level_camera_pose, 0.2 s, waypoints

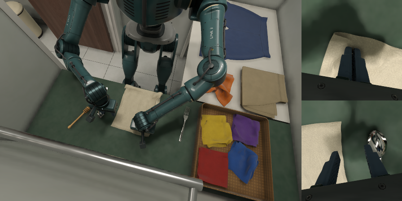R -184 682 190, -2 99 -10, -99 0 15, 44. L -5 736 116, 1 100 0, -98 1 22, 3. Base. Camera 1530, 4 93 36, 100 -5 0
R454671298498599490401500515044 L499684279501600500402501522003 B500500500

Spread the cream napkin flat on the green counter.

L500684279501600500402501522000
